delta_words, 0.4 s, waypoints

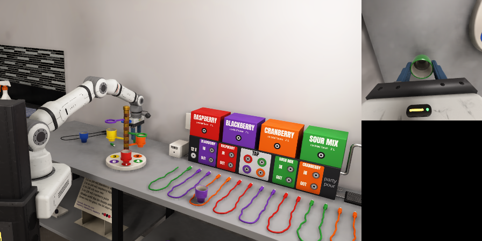R -243 594 1809, 0 100 1, -43 1 -90, 52. Base. Camera 1518, 1 26 97, 100 -5 0

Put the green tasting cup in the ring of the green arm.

R right 35 up 75 near 71 cw 1 close 10 B500500500
